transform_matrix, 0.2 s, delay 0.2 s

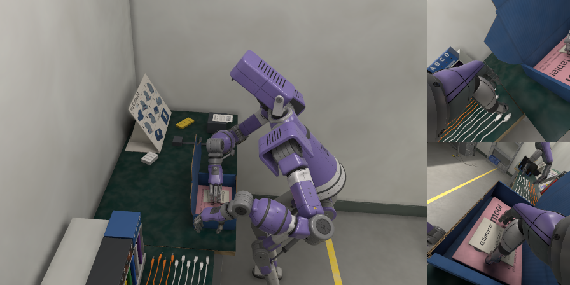R 334 85 819, -5 2 -100, -3 100 2, 93, tips 15 -6 124, 21 100 125, 4 103 125, -12 102 121. L 356 389 909, 9 -2 -100, -97 23 -9, 52, tips 15 -13 125, 21 -80 125, 4 -80 125, -12 -81 122. Base. Camera 322 1442 2065, 3 -82 -58, -100 -6 4
right matrix: -0.998 -0.028 -0.052 0.334 -0.028 0.999 0.017 0.085 0.052 0.018 -0.998 0.819; gripper: 0.093; thumb: 0.015 -0.006 0.124; index: 0.021 0.100 0.125; middle: 0.004 0.103 0.125; ring: -0.012 0.102 0.121
left matrix: -0.233 -0.969 0.086 0.356 -0.972 0.233 -0.018 0.389 -0.003 -0.088 -0.996 0.909; gripper: 0.052; thumb: 0.015 -0.013 0.125; index: 0.021 -0.080 0.125; middle: 0.004 -0.080 0.125; ring: -0.012 -0.081 0.122
base: 0.000 0.000 0.000

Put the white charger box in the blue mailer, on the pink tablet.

right matrix: -0.999 -0.015 -0.041 0.338 -0.015 1.000 0.017 0.036 0.041 0.017 -0.999 0.887; gripper: 0.094; thumb: 0.015 -0.007 0.124; index: 0.021 0.101 0.125; middle: 0.004 0.102 0.125
left gripper: 0.051; thumb: 0.015 -0.014 0.125
